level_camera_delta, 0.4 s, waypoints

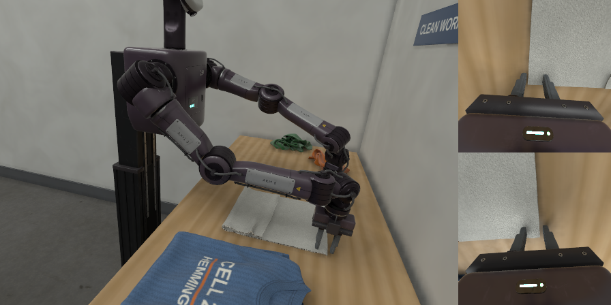R 330 553 694, -5 100 2, 95 6 -31, 34. L 404 552 942, -5 100 1, -96 -5 29, 34. Base. Camera 1372, 2 36 93, 100 -7 0

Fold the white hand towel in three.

R500503500499500500500 L499503500500499499500 B500500500
